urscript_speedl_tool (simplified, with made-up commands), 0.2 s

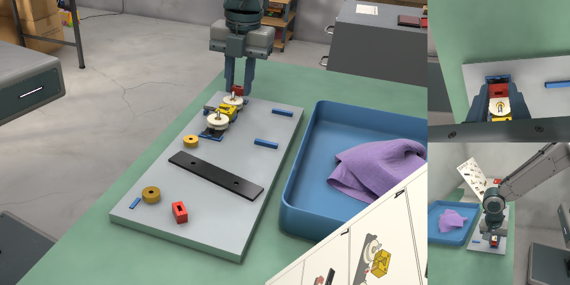R 60 342 728, 0 100 0, 93 0 -36, 25. Camera 394, 2 55 84, 100 -3 0

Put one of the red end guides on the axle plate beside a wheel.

speedl(in_tool([-0.004, 0.001, 0.040, 0.00, 0.00, 0.00]), a=5)
rq_move(222)
